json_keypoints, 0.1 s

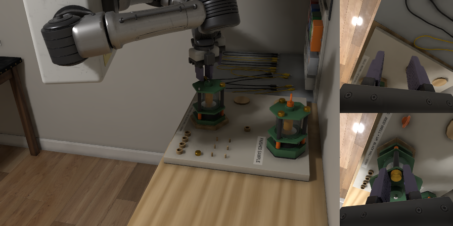R 383 134 186, 0 0 -100, 88 47 0, 25. L 424 352 154, 0 0 -100, 99 12 0, 42. Base. Camera 339 -1117 728, -6 87 -48, 100 4 -6
{"right": {"points": [382.7, 133.8, 306.3, 362.8, 123.0, 186.4, 402.4, 144.4, 186.3]}, "left": {"points": [424.6, 351.9, 274.1, 455.2, 355.5, 154.0, 393.5, 348.2, 154.1]}, "base": [0.0, 0.0, 0.000]}

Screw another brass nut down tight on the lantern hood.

{"right": {"points": [382.7, 133.8, 306.3, 369.9, 115.1, 186.4, 395.3, 152.4, 186.3]}, "left": {"points": [424.6, 351.8, 273.7, 455.2, 355.4, 153.6, 393.4, 348.1, 153.7]}, "base": [0.0, -0.1, 0.000]}
